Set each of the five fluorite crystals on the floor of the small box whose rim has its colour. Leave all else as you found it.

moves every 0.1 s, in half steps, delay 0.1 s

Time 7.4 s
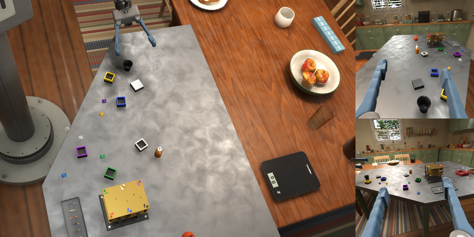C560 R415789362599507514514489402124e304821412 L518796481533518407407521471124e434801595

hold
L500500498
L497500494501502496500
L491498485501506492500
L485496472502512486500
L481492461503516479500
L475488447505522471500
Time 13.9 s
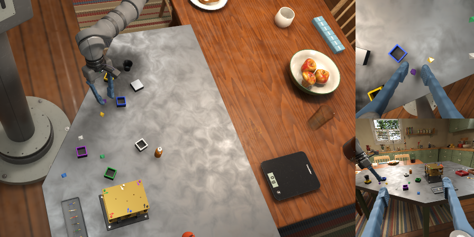C560 R415789362599507514514489402124e304821412 L494824441524593474427500432029e515773532

L500534500
L500520500
hold
hold
hold
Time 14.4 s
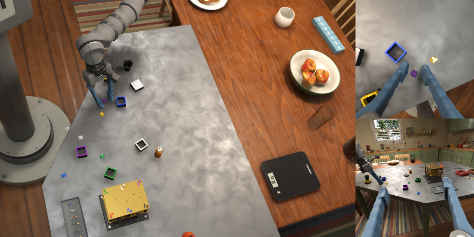C560 R415789362599507514514489402124e304821412 L494829441524593474427500432029e514776533

hold
L500500500500500500479
hold
hold
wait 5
L500490498
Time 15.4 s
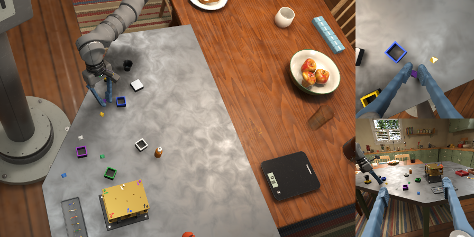C560 R415789362599507514514489402124e304821412 L494829441524593474427500432012e514776533

L497472496500502500500
L493452483500508500500
L485438460500514500500
L477440433500520500500
L469456408500522500500
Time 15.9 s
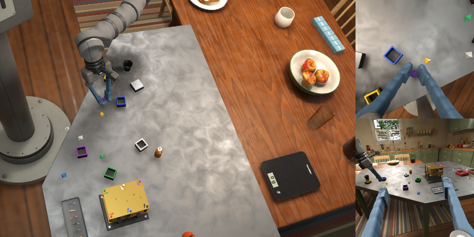C560 R415789362599507514514489402124e304821412 L493821437523593472424500435012e515773530

L462474395500524500500e490508392
L459486387498526498500
L457492385498526498500
L459496383496526499500
L459500385496524499500
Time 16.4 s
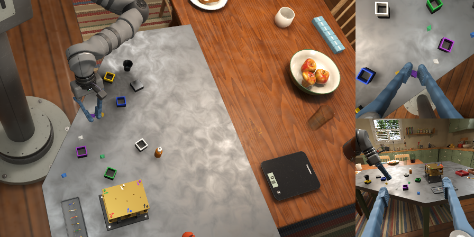C560 R415789362599507513514489402124e304821412 L485817414518593469413500450012e514774508

L459504387496524499500
L463506399498522498500
L470508416498518500500e463520435
L480508442498512500500
L489506469
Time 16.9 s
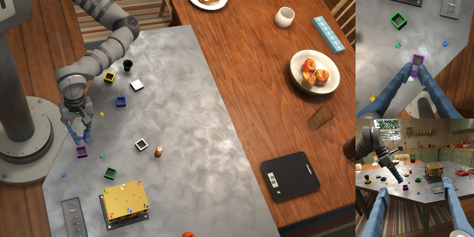C560 R415789362599507513514489402124e304821412 L477817393513593466406500465012e506776488

hold
L500500498
hold
hold
L500500500
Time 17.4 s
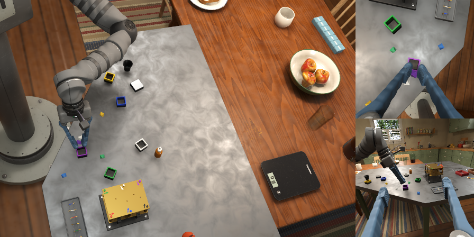C560 R415789362599507514514489402124e304821412 L476818390513593465406500466012e504778485

L502502498
L507514483
L511528470
L511534470
L507530481
L503520493
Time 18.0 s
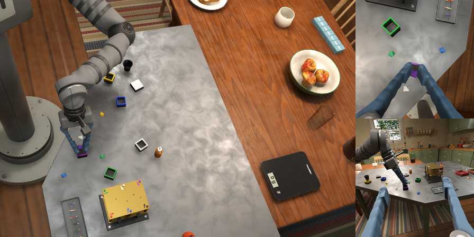C560 R415789362599507513514489402124e304821412 L478822386512593465406500466012e502779484

hold
hold
hold
L500500500500500500517
hold
hold
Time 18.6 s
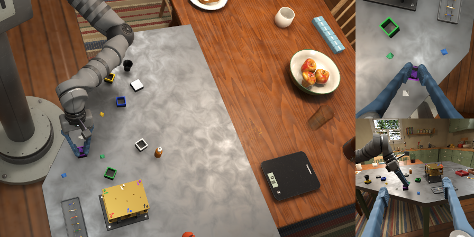C560 R415789362599507514514489402124e304821412 L478824386513593465406500466012e502781484

hold
hold
hold
L500496500
L498484502500504500500
L497472509500510500500
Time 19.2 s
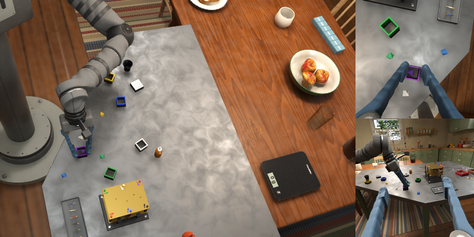C560 R415789362599507514514489402124e304821412 L478824386513593465406500466029e502781484

L494468525500520500500
L491474546502530500500
L488490561502538500500
L488504565502540502500
L489518555502536502500
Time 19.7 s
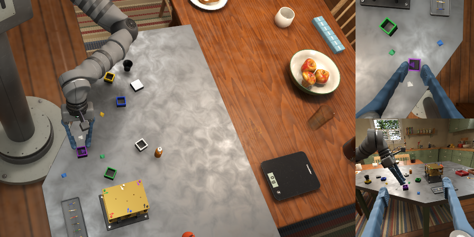C560 R415789362599507514514489402124e304821412 L477819392507593463402500481029e506779489

L492522538502528502500
L495518521502518500500
L497510509
hold
hold
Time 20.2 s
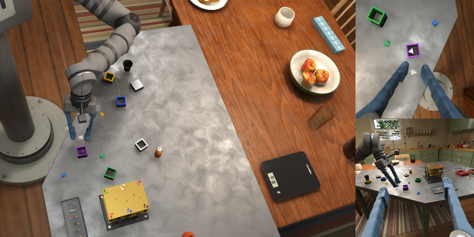C560 R415789362599507514514489402124e304821412 L475822400500593464400500500029e508782498

L500520500
L500536500
L500544502
L500536502e487526508
L500522500
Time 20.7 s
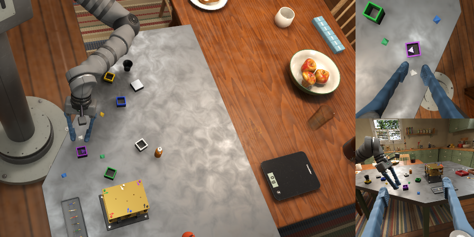C560 R415789362599507514514489402124e304821412 L475827400500593464400500500029e506784498

L500510500
hold
hold
L500500500500500500479
hold
hold
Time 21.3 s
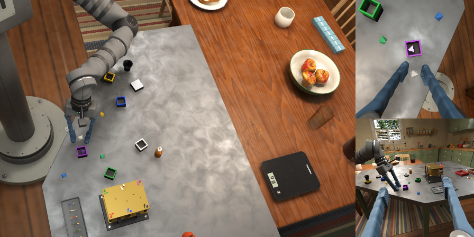C560 R415789362599507514514489402124e304821412 L475829400500593464400500500029e505786499

hold
hold
hold
L502498500
L504484501500498500500
L510464500500494500500
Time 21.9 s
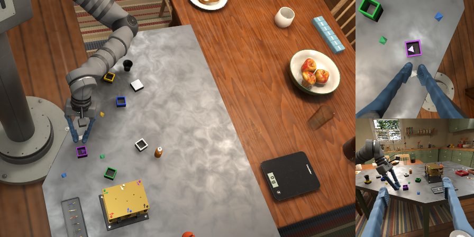C560 R415789362599507514514489402124e304821412 L475829400500593464400500500012e505786499

L531444501500486500500
L555436501498480500500
L585446502498474500500
L606464503498470500500
L620480505498468498500
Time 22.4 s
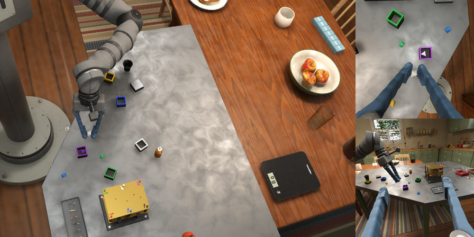C560 R415789362599507514514489402124e304821412 L485818400505593463401500488012e509780500

L622490504498468498500
L624496504496470499500e508496525
L624500504496470499500e506500521
L623502506496470499500
L616504505497470496500
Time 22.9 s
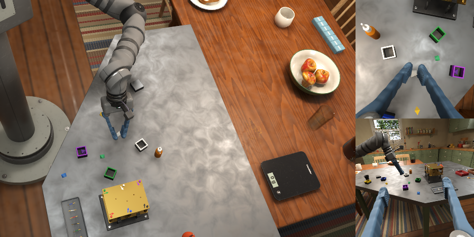C560 R415789362599507513514489402124e304821412 L511817401513592464406499466012e512776505

L598506504497476496500
L578508503497480496500
L547506502498488498500
hold
hold
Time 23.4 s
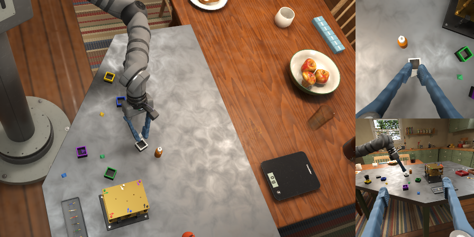C560 R415789362599507513514489402124e304821412 L529818402519592465412500452012e513776506

hold
hold
L510514484
L517526471
L517534469
L511530480
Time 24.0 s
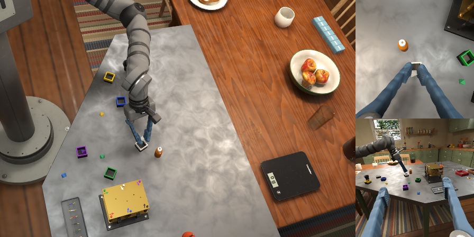C560 R415789362599507513514489402124e304821412 L531821399519592465412500452012e512776504

L503520491
hold
hold
L500500500
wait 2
L500500500500500500517
hold
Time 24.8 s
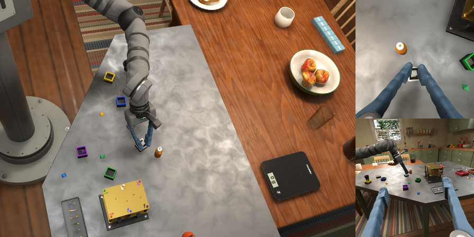C560 R415789362599507514514489402124e304821412 L532824397520591465412500452012e511778502

hold
hold
hold
hold
L498490498
L489474496500498500500
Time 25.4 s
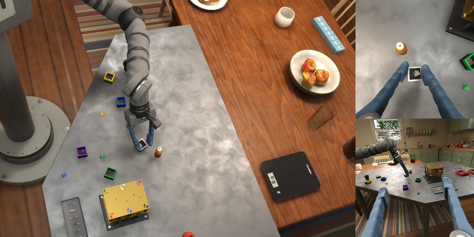C560 R415789362599507514514489402124e304821412 L532824397520591465412500452029e511778502

L467462487500494500500
L437464476500488500500
L411474466502482502500
L394486459502480502500
L387498456502480502500
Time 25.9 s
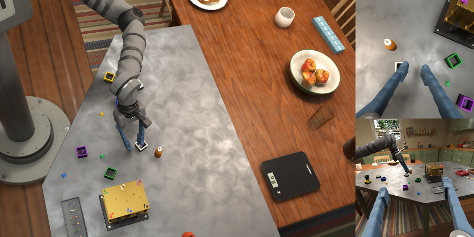C560 R415789362599507514514489402124e304821412 L521818393522592466416500445029e510776498

L387510456502480500500
L400520462502482500500
L420528471502484500500
L448526480500490502500
L472518490
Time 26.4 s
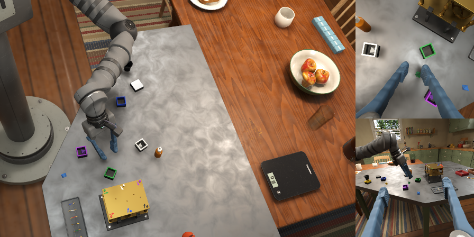C560 R415789362599507514514489402124e304821412 L500821385526592471425501434029e504776484

hold
L498502500500500500500
hold
L500500500
L500502500
L500518500e492516501
L500536500
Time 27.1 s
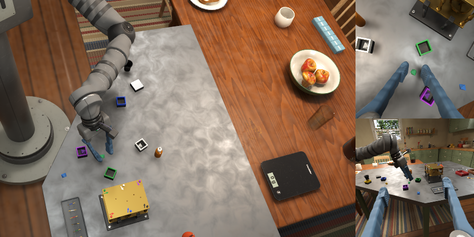C560 R415789362599507514514489402124e304821412 L498822384526592471425500434029e503777482

L500542500
L500534500
hold
hold
L500502500
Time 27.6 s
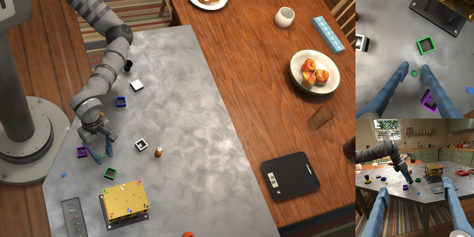C560 R415789362599507514514489402124e304821412 L498829384526592471425500434029e501782483

hold
hold
L500500500500500500479
hold
hold
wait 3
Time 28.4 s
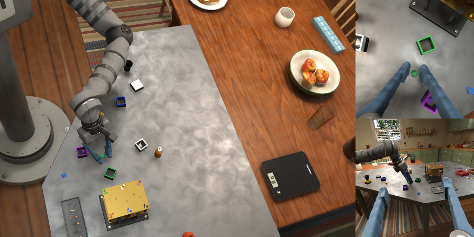C560 R415789362599507514514489402124e304821412 L498829384526592471425500434013e501782483

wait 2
L500492500
L500478500500502500500
L501458496498510500500
L504438489498520498500
L510438472498528498500
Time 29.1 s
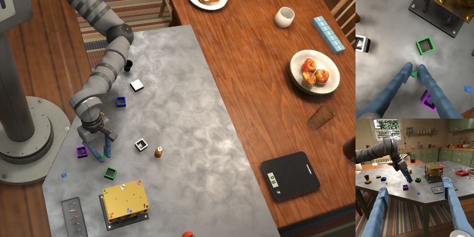C560 R415789362599507514514489402124e304821412 L498826384526592470424500435012e502780483

L520452452498532498500
L525476441496530499500
L525494445496526499500
L518502461495518497500
L511502478
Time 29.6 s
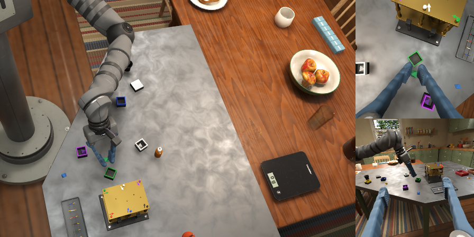C560 R415789362599507513514489402124e304821412 L501818375519591464412500452012e502776479

L503502491498504498500
L502500498
hold
hold
L507514483
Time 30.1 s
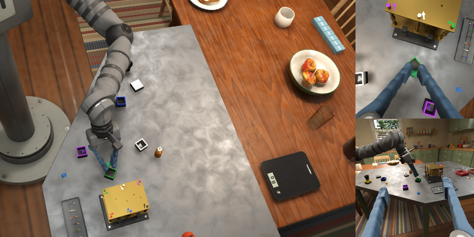C560 R415789362599507514514489402124e304821412 L503818372519591462410500456012e501776478

L515528469
L515534467
L511530480
L505520491
hold
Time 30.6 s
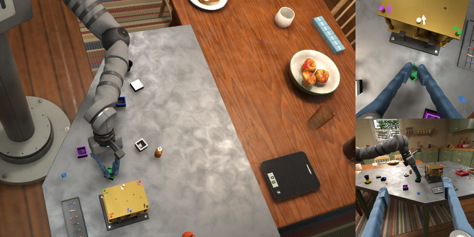C560 R415789362599507513514489402124e304821412 L505823368519591462410500456012e498776475

hold
hold
hold
L500500500500500500517
hold
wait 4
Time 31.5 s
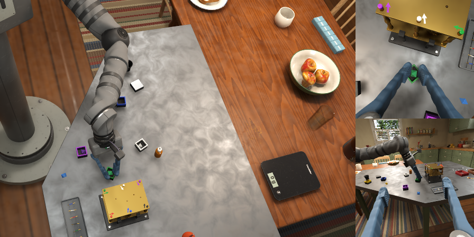C560 R415789362599507514514489402124e304821412 L505824367519591462410500456026e498777475

L494490501500502500500
L486474500500506500500
L463462496500516500500
L430462491500526500500
L397474489502536502500
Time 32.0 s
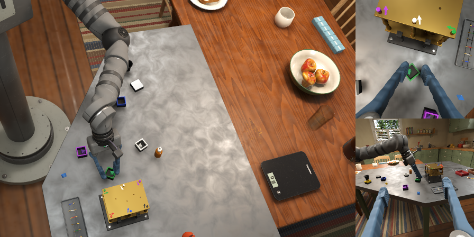C560 R415789362599507514514489402124e304821412 L503821367518590461409500459029e498776475

L376486488502542502500
L370498487502544502500
L368510487502544500500
L383520489502540500500
L405528491502534502500
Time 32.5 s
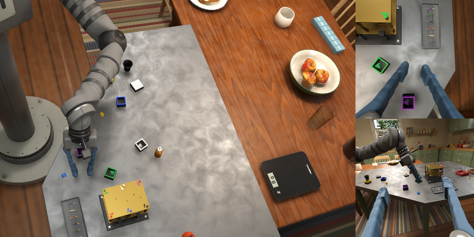C560 R415789362599507514514489402124e304821412 L479818365506591459401500487029e495777471

L438526494500524502500
L467518497500514502500
hold
hold
hold
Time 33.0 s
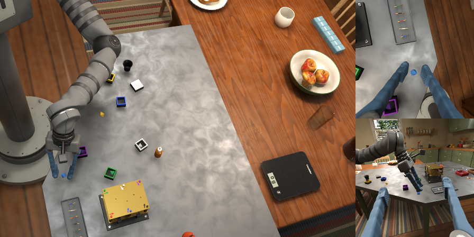C560 R415789362599507514514489402124e304821412 L465822363499591459400500504029e491780468

hold
L500518500
L500536500
L500544500
L500536500
L500520500
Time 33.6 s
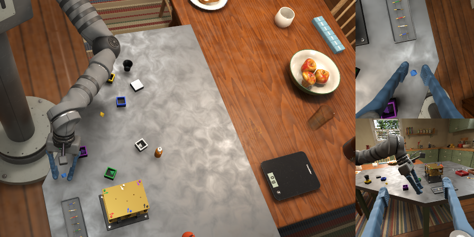C560 R415789362599507514514489402124e304821412 L465827363498591459400500504029e490782469

hold
hold
hold
L500502500500500500479
hold
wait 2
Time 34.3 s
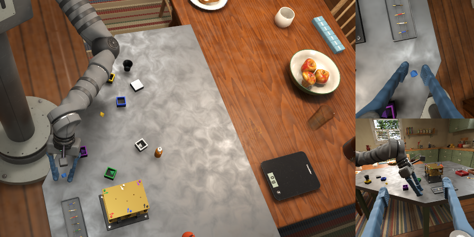C560 R415789362599507514514489402124e304821412 L465829363498591459400500504029e490783469

hold
hold
hold
hold
L500488502
L503468506500498500500e506492499
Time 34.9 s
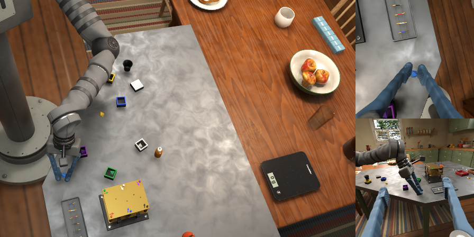C560 R415789362599507514514489402124e304821412 L465829363498591459400500504012e490783469

L512448522500496500500
L526434546502492500500
L540438572502492500500
L552452595504490501500
L556470608504490501500
